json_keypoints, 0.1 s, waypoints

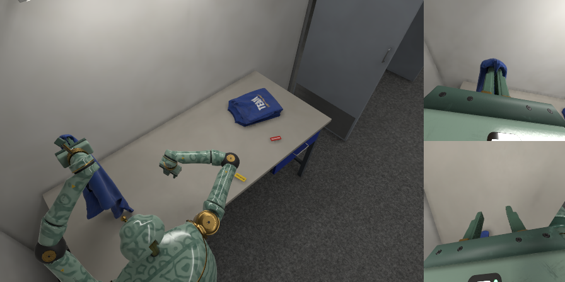R 474 -310 1038, 25 1 -97, -91 -34 -24, 50. L 540 31 1537, 97 -2 -26, -2 -100 0, 4. Base. Camera -331 39 2342, 49 -40 -77, -66 -76 -3
{"right": {"points": [443.9, -310.6, 1153.7, 506.0, -297.9, 1046.0, 442.9, -321.9, 1029.2]}, "left": {"points": [424.2, 33.2, 1568.3, 539.9, 19.1, 1537.3, 540.3, 43.5, 1537.3]}, "base": [0.0, 0.0, 0.000]}

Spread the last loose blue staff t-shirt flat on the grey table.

{"right": {"points": [444.0, -310.6, 1193.7, 506.0, -297.9, 1086.0, 442.9, -321.9, 1069.2]}, "left": {"points": [424.6, 33.1, 1609.8, 539.9, 21.3, 1577.3, 540.2, 41.3, 1577.3]}, "base": [0.0, 0.3, 0.000]}
